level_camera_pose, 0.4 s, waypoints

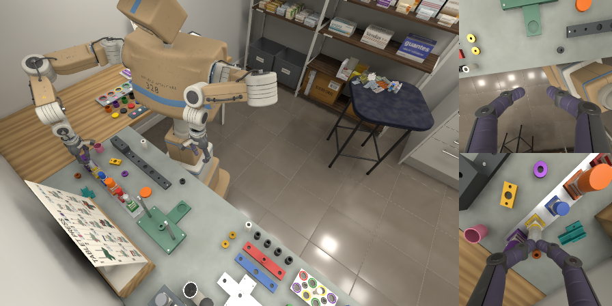R -653 941 647, 0 100 0, 9 0 -100, 0, tips 0 -7 146, 0 8 147. L -90 778 565, 0 100 0, -71 0 70, 32, tips 0 25 146, 0 -24 146. Base. Camera 1081, 3 80 60, 100 -4 0
R337735412500600500509500400000t500500500i500500500 L477695391500600500429500570032t500500500i500500500 B500500500

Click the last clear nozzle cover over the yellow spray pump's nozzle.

R337736412500600500510500400000t500505498i500493497 Lt500499500i500501500
